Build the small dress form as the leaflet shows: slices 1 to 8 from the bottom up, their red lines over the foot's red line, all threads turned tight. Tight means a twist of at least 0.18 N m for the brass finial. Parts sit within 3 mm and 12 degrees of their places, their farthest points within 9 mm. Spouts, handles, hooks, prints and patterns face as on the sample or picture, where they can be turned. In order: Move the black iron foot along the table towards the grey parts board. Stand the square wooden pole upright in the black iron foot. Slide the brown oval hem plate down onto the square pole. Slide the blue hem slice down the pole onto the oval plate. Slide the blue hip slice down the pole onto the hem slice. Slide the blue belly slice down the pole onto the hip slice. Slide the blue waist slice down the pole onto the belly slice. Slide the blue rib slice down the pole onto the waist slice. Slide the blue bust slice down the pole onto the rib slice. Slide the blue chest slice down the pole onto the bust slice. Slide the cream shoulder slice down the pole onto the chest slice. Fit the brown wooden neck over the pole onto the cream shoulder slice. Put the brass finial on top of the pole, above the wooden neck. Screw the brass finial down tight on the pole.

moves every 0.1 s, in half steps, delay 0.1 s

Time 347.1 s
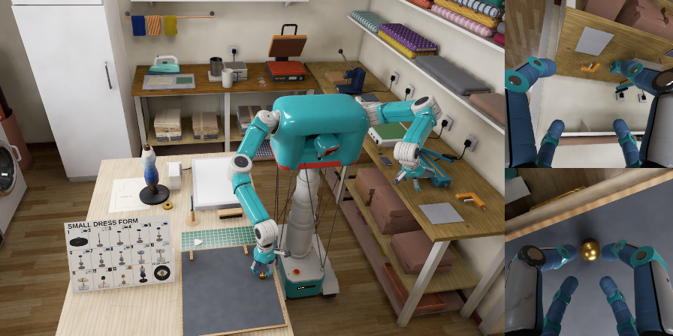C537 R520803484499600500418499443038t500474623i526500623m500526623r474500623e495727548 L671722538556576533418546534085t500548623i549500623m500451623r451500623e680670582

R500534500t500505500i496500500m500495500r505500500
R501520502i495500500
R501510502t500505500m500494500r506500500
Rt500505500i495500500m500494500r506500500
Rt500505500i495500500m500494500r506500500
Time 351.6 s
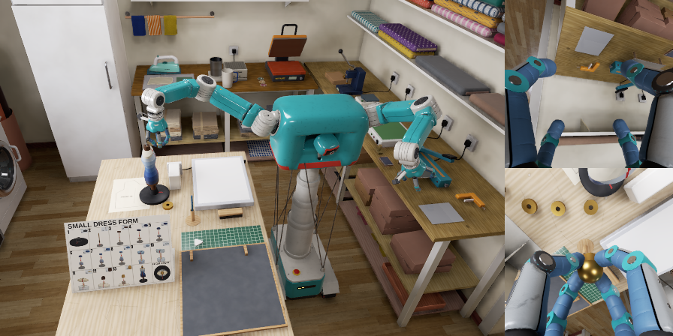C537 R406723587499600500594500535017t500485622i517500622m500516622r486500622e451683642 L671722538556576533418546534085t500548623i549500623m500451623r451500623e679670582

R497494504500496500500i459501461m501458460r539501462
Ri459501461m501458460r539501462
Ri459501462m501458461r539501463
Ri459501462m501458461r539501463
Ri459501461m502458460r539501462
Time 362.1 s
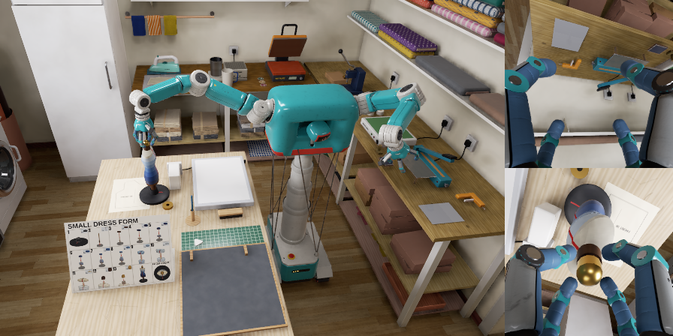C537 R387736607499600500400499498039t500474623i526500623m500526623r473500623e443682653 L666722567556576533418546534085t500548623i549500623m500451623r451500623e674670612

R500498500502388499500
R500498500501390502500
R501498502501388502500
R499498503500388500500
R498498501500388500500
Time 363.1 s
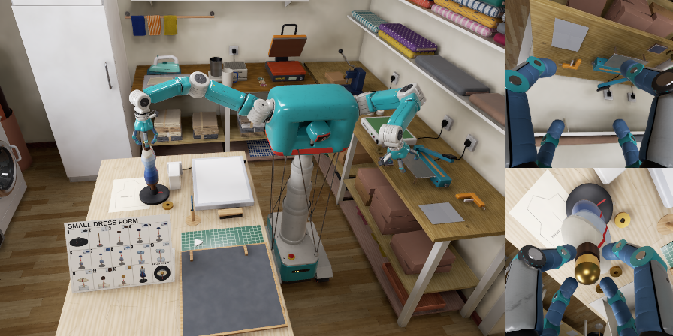C537 R387736607499600501548501412039t500474623i527500623m500526623r473500623e442685654 L666722567556576533418546534085t500548623i549500623m500451623r451500623e674670612

R501498502500388500500
R501498502501388502500
R499498503501388502500
R498498501500388500500
R500498500500402500500t500506500i494500500m500496501r504500501
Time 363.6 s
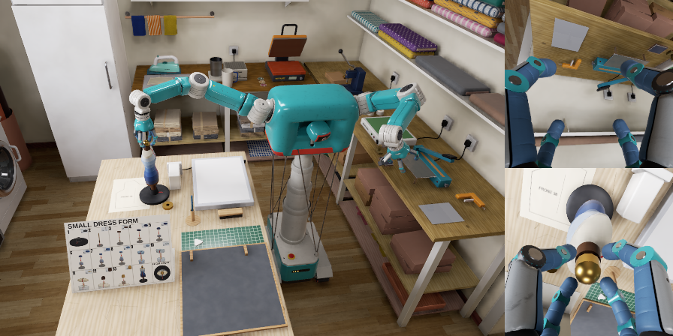C537 R387736607499600501600501496039t500474623i527500623m500526623r473500623e442686654 L666722567556576533418546534085t500548623i549500623m500451623r451500623e674670612

R500496500500432500500
R499494503500456500500t500506500i494500500m500495500r504500500
R498494501500464500500t500506500i494500500m500494500r506500500
R498494501500472500500t500506500i494500500m500494500r506500500
R498496501500486500500t500506500i494500500m500494500r506500500
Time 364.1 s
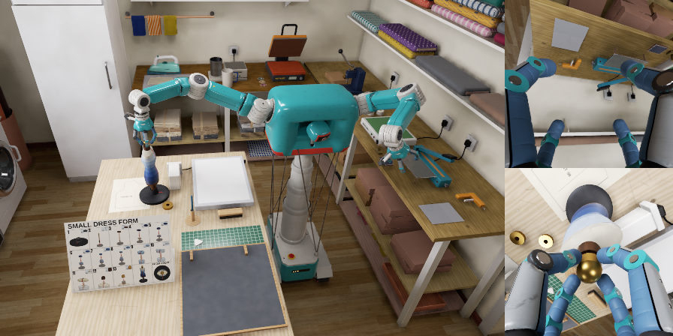C537 R387736607500600501592500540024t500483624i519500624m500520624r480500624e442686654 L666722567556576533418546534085t500548623i549500623m500451623r451500623e674670612

Rt500501499i498500499m500498499r506500499
Rt500502499i497500499m500496499r502500500
Rt500515492i480500489m500479489r518500490
R501498502500518500500t500525485i466500477m500466477r532500478
R501498502500554500500t500526482i464500473m500463473r534500474
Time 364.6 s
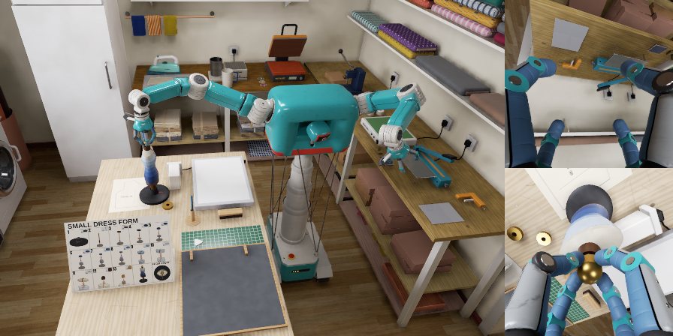C537 R387736607500600501593500537019t500486623i516500623m500518623r484500623e442686654 L666722567556576533418546534085t500548623i549500623m500451623r451500623e674670612

R501498502500582500500t500525483
R500500500500594500500i466500474m500465474r533500476
R500500500500594500500
R498502501500594500500r532500476
R498502501500596500500
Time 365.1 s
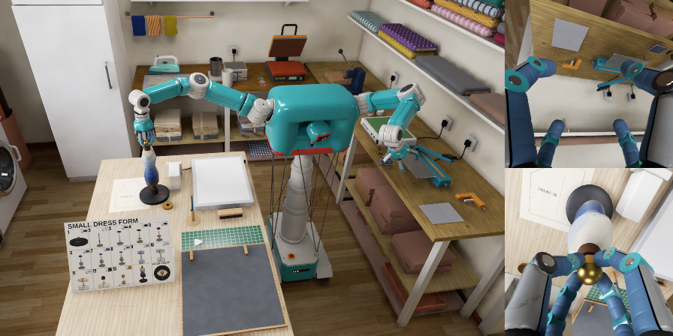C537 R387736607500600501591501458018t500486623i516500623m500517623r484500622e442685653 L666722567556576533418546534085t500548623i549500623m500451623r451500623e674670612

R498502501499596498500t500527480i463500469m500462469r536500471
R500502500499594498500t500530477i460500464m500459464r539500466
R500500500500594500500t500532474i458500459m500457459r541500461
R500502500500596500500
R498502501500594500500
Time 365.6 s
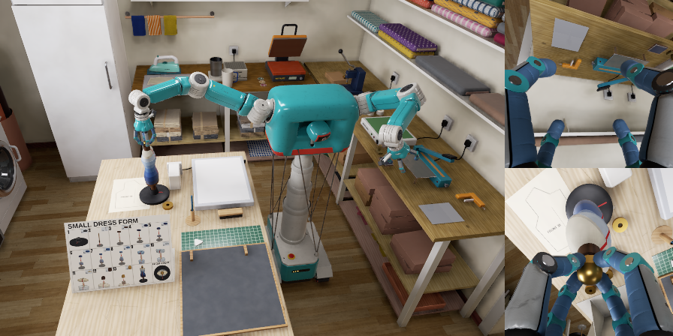C537 R387736607500600501526501403017t500486622i515500623m500517623r484500622e442684653 L666722567556576533418546534085t500548623i549500623m500451623r451500623e674670612

R499500503500596500500
R498502501500594500500
R498502501500596500500
R498502501500594500500
R498500501500594500500
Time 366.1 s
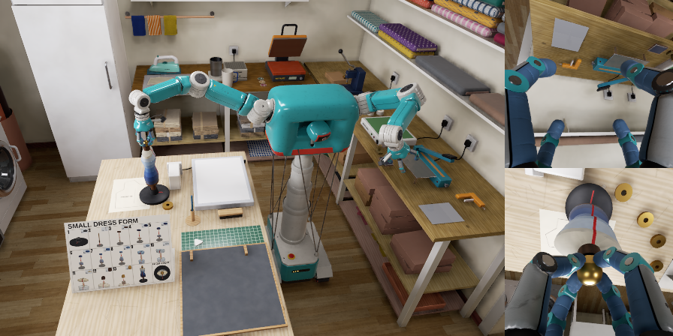C537 R387736607499600501443500418017t500486622i515500623m500517623r484500622e443683652 L666722567556576533418546534085t500548623i549500623m500451623r451500623e674670612

R498502501499594498500
R499502503499594498500
R499502503500596500500
R498500501500596500500
R498500501500594500500
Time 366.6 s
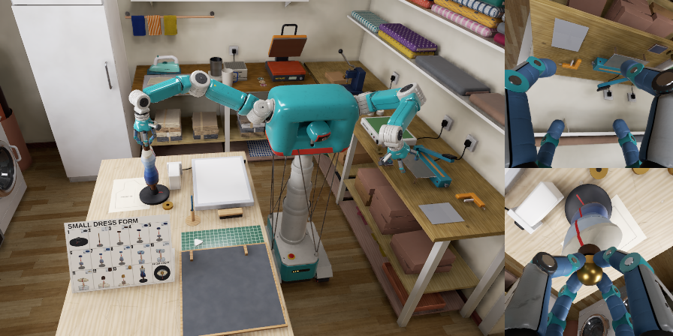C537 R387736607500600501400500491017t500486622i515500623m500517623r484500622e443682652 L666722567556576533418546534085t500548623i549500623m500451623r451500623e674670612

R498502501500596500500
R499502503500596500500
R499502503499594498500
R499502503499594498500
R498500501502594499500
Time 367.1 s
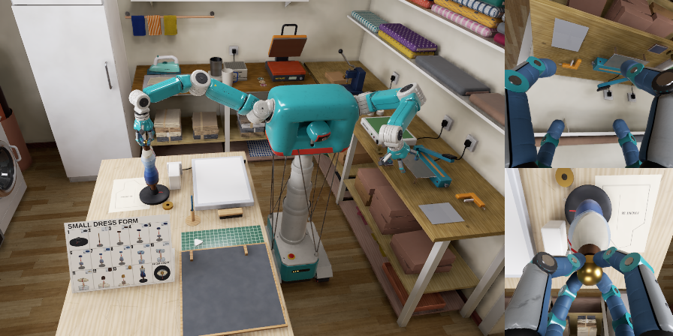C537 R387736607500600500429500571017t500486622i515500623m500517623r484500622e444681651 L666722567556576533418546534085t500548623i549500623m500451623r451500623e674670612

R498502501502596499500
R500502500500596500500
R501502502500594500500
R501502502500594500500
R498502501500596500500
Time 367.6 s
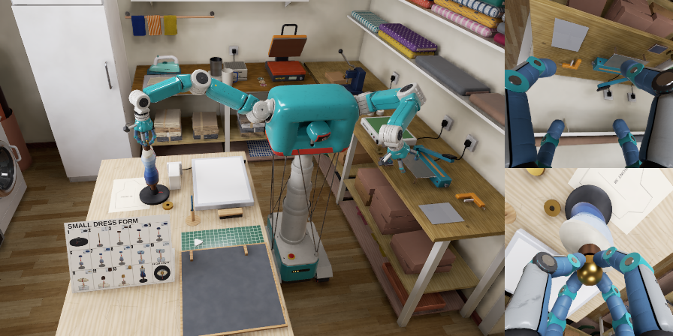C537 R387736607499600501509499600017t500486622i515500623m500517623r484500622e445680650 L666722567556576533418546534085t500548623i549500623m500451623r451500623e674670612

R498502501499572498500t500522485i468500477m500467477r531500478
R500500500499502498500t500506497i491500496m500491496r509500496
R500502500500438500500t500499500i501500500m500501500r499500500
R500502500500410500500t500498500i502500500m500502500r498500500
R501502502500404500500t500497500i502500500m500502500r498500500
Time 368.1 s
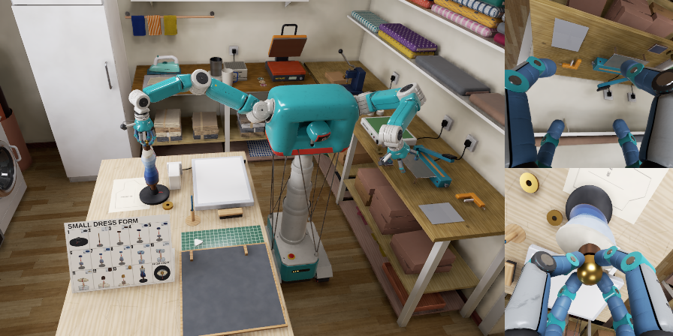C537 R387736607500600501501499600022t500484623i518500623m500520623r482500623e444680650 L666722567556576533418546534085t500548623i549500623m500451623r451500623e674670612

R498502501500402500500t500495500i504500500m500504500r496500500
R498500501501402502500t500490500i509500500m500508500r491500500
R499498503501404502500i508500500r490500500
R501492502500406500500t500495500i505500500m500504500r495500500
R501490502500406500500m500501500
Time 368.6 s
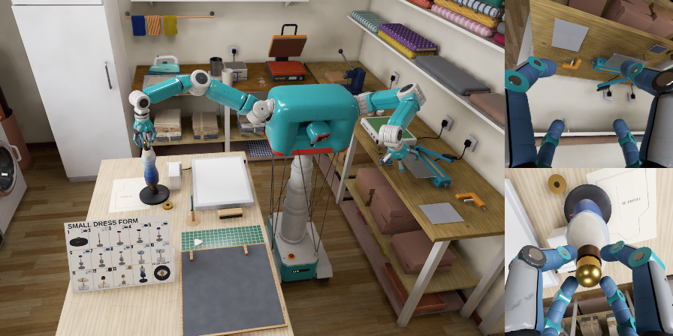C537 R387736607499600501423499564040t500474623i526500623m500527623r473500623e444681651 L666722567556576533418546534085t500548623i549500623m500451623r451500623e674670612

R500494500500406500500m500499500r501500500
R499496503500404500500
R499496503500406500500
R501496502500406500500
R500498500500406500500
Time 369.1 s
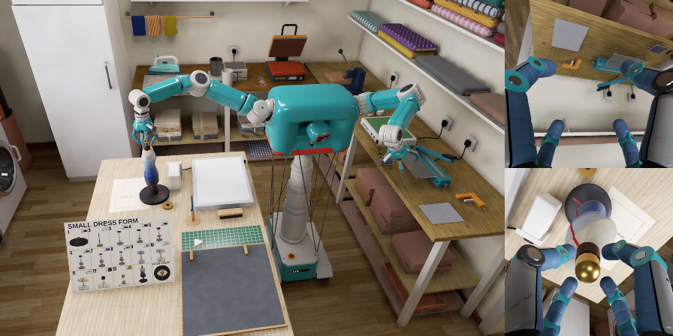C537 R387735607500600501402500483039t500474623i526500623m500526623r473500623e443682652 L666722567556576533418546534085t500548623i549500623m500451623r451500623e674670612

R500498500500406500500
R500498500500404500500
R501498502500406500500
R499498503500406500500
R499498503500406500500
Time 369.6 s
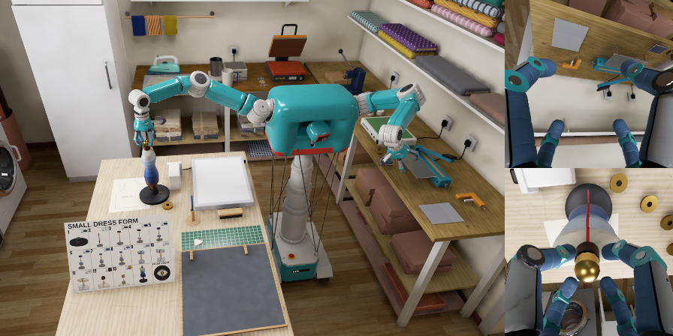C537 R387735607500600501450501414039t500474623i526500623m500526623r474500623e443683652 L666722567556576533418546534085t500548623i549500623m500451623r451500623e674670612

R500498500500406500500
R500498500500406500500
R501496502500404500500
R501496502498404501500
R499498503498406501500
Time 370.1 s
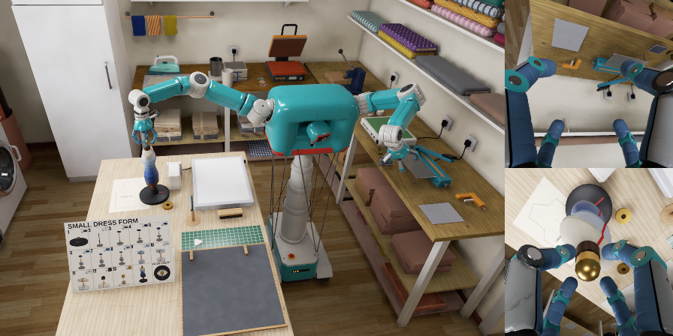C537 R387735607500600501534501406039t500474623i526500623m500526623r474500623e442684653 L666722567556576533418546534085t500548623i549500623m500451623r451500623e674670612

R499498503501406502500
R500498500501404502500
R500498500500404500500
R499498503500406500500
R499498503500406500500
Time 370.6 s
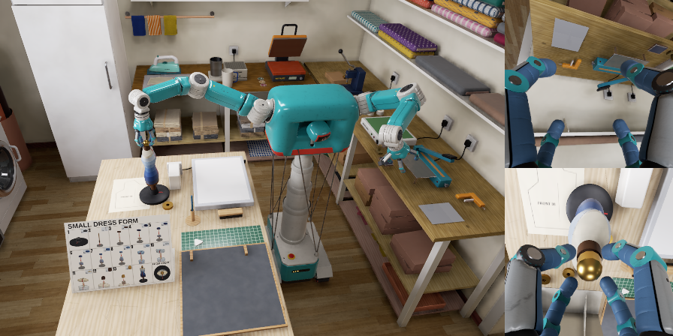C537 R387735607500600501590501457039t500474623i526500623m500526623r474500623e442685653 L666722567556576533418546534085t500548623i549500623m500451623r451500623e674670612

R501498502500404500500
R500498500500410500500t500504500i495500500m500495500r504500500
R500496500500430500500t500505500m500494500
R500496500500452500500t500505500i495500500m500494500r504500500
R501496502500464500500t500505500i494500500m500494500r504500500
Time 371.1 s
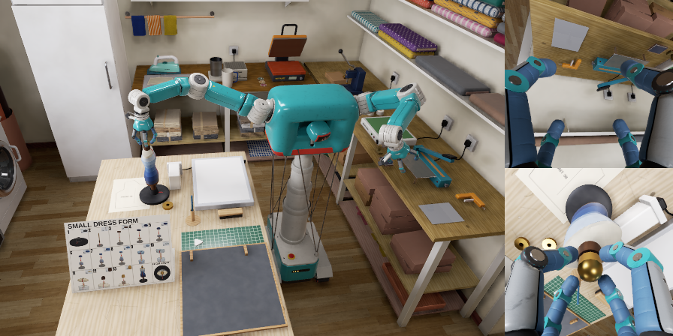C537 R387735607500600501594500534030t500478623i522500623m500521624r477500623e442686653 L666722567556576533418546534085t500548623i549500623m500451623r451500623e674670612

R501496502500468500500t500505500i494500500m500494500r504500500
R501496502500480500500t500505500i494500500m500494500r504500500
Rt500505500i499500499m500499499r505500500
Rt500500499r505500500
Rt500499499r505500500
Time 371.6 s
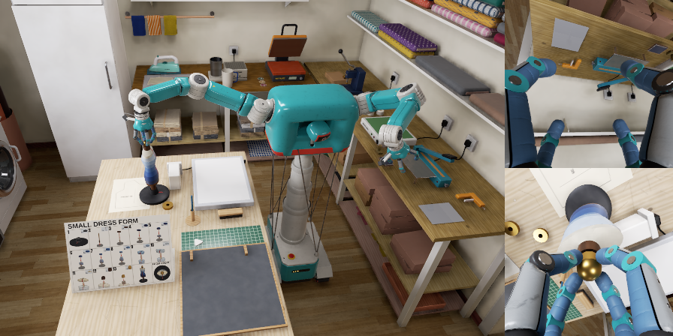C537 R387735607500600501588499548023t500482624i519500624m500519624r482500623e442686653 L666722567556576533418546534085t500548623i549500623m500451623r451500623e674670612

R500498500500506500500t500509496i486500494m500486494r510500495
R499500503500538500500t500523488i469500481m500468480r528500481
R499500503500574500500t500527483i463500473m500464473r533500474
R501500502500594500500m500464473
R501498502500596500500t500525483r532500475
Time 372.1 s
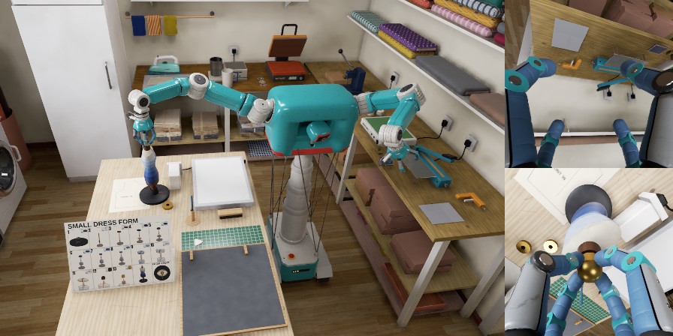C537 R387736607500600501600500504018t500485622i517500622m500516622r485500622e442686653 L666722567556576533418546534085t500548623i549500623m500451623r451500623e674670612

R501500502500596500500t500526483i464500473m500464472r533500474
R498500501500598500500t500526482i464500472m500463471r533500473
R500502500500596500500t500527481i463500471m500463470r534500472
R500502500500596500500t500528480i462500468m500461467r536500470
R500502500500596500500t500531476i459500462m500458461r539500464
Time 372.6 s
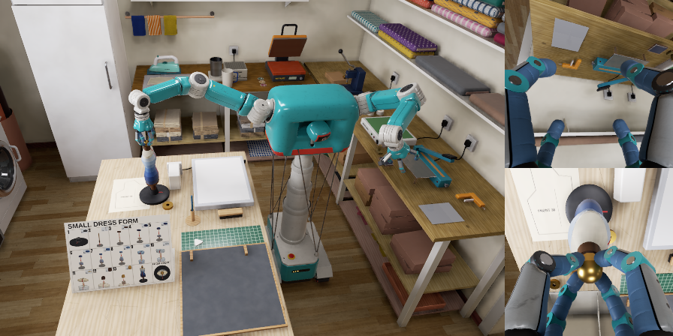C537 R387736607500600501567501426017t500485622i516500622m500516622r485500622e442684653 L666722567556576533418546534085t500548623i549500623m500451623r451500623e674670612

R498502501500596500500t500531475i458500461m500458460r539500463
R498500501500596500500
R498500501500596500500
R498500501500596500500
R499502503500596500500
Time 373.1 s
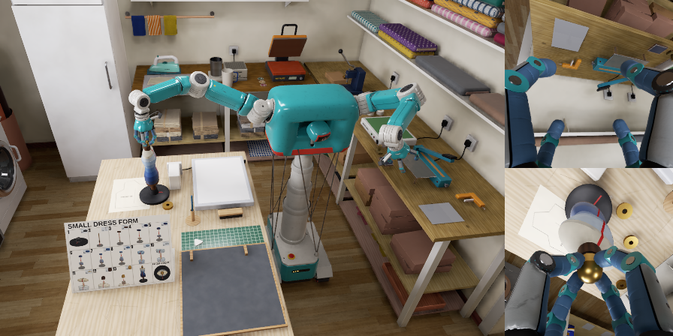C537 R387736607500600501485501401017t500485622i516500622m500516622r485500622e443683652 L666722567556576533418546534085t500548623i549500623m500451623r451500623e674670612

R499502503500596500500
R499500503500596500500
R498500501502596499500
R498502501502596499500
R498502501500596500500
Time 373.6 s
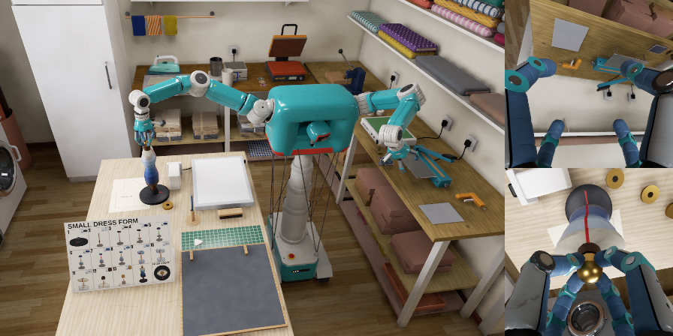C537 R387736607500600501414501449017t500485622i516500622m500516622r485500622e443682652 L666722567556576533418546534085t500548623i549500623m500451623r451500623e674670612

R499502503500596500500
R499502503500596500500
R498500501502596499500
R498502501502596499500
R500502500500598500500
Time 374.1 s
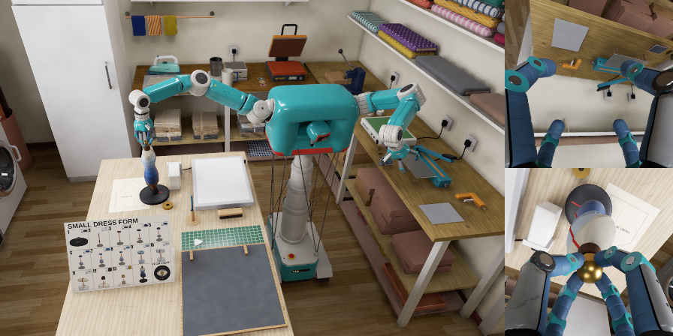C537 R387736607500600501406499534017t500485622i516500622m500516622r485500622e444681651 L666722567556576533418546534085t500548623i549500623m500451623r451500623e674670612

R501502502500596500500
R499502503500596500500m499458460r539501464
R498500501502596499500
R500502500501596497500
R501502502499596498500
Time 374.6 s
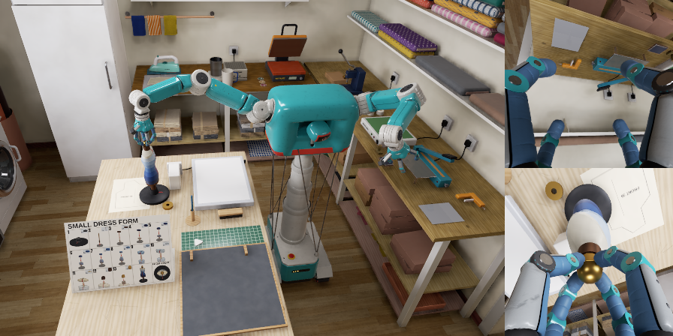C537 R387736607500600501467499594017t500485622i516500622m500516622r485500622e444680650 L666722567556576533418546534085t500548623i549500623m500451623r451500623e674670612

R501502502500596500500
R501500502500596500500
R498500501500592500500t500528479i462501468m499461467r535501471
R498500501500532500500t500513493i481500490m499481490r517500491
R500500500500458500500t500499500i500500501m500500501r500500501
